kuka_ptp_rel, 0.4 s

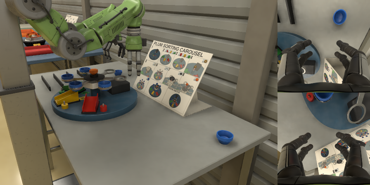R joints -10 -50 74 92 112 158 61, 341 -152 199, 0 0 -100, 50 87 0, 66, tips 19 -41 147, 18 41 147, -18 41 146, -18 -41 146. L joints 10 -20 62 70 122 145 -65, 451 262 161, 0 0 -100, 100 6 0, 66, tips 18 42 147, 18 -41 146, -18 -41 146, -18 41 147. Torso joints 808. Base. Camera -148 -969 489, 49 78 -39, 85 -53 0

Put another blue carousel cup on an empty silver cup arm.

R: PTP_REL {A1 -0.07, A2 -0.12, A3 -0.01, A4 0.16, A5 -0.03, A6 0.01, A7 0.06}
L: PTP_REL {A1 4.40, A2 12.11, A3 -16.07, A4 1.23, A5 4.29, A6 -5.67, A7 33.78}
L: GRIP(91.4)
L: SET_thumb({thumb_x 0.0, thumb_y 8.8, thumb_z 0.0})
L: SET_index({index_x 0.0, index_y -9.3, index_z 0.0})
L: SET_middle({middle_x 0.0, middle_y -8.8, middle_z 0.0})
L: SET_ring({ring_x 0.0, ring_y 9.2, ring_z 0.0})
